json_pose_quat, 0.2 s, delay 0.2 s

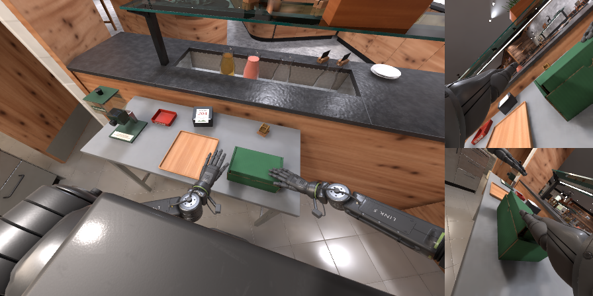R 404 -161 871, 2 29 -96, 45 85 27, 26, tips 48 87 62, 23 121 80, 4 130 84, -15 122 82, -33 103 71. L 370 120 929, 57 -4 -82, -82 6 -57, 24, tips 47 -87 63, 22 -118 85, 4 -129 85, -15 -122 82, -34 -103 72. Base. Head 17 56. Camera 120 21 1502, 53 17 -83, 30 -95 0
{"right": {"position": [0.404, -0.161, 0.871], "rotation": [0.022, -0.232, -0.962, -0.143], "gripper": 0.026, "thumb": [0.048, 0.087, 0.062], "index": [0.023, 0.121, 0.080], "middle": [0.004, 0.130, 0.084], "ring": [-0.015, 0.122, 0.082], "little": [-0.033, 0.103, 0.071]}, "left": {"position": [0.370, 0.120, 0.929], "rotation": [0.205, -0.650, 0.698, -0.219], "gripper": 0.024, "thumb": [0.047, -0.087, 0.063], "index": [0.022, -0.118, 0.085], "middle": [0.004, -0.129, 0.085], "ring": [-0.015, -0.122, 0.082], "little": [-0.034, -0.103, 0.072]}, "base": [0.000, 0.000, 0.000], "head": [0.305, 0.974]}

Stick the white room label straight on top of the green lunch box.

{"right": {"position": [0.407, -0.163, 0.842], "rotation": [-0.068, -0.218, -0.960, -0.162], "gripper": 0.025, "thumb": [0.047, 0.088, 0.062], "index": [0.023, 0.120, 0.082], "middle": [0.004, 0.129, 0.085], "little": [-0.033, 0.103, 0.072]}, "left": {"position": [0.397, 0.146, 0.954], "rotation": [0.235, -0.679, 0.659, -0.224], "index": [0.022, -0.120, 0.081], "ring": [-0.015, -0.121, 0.082], "little": [-0.033, -0.102, 0.072]}}
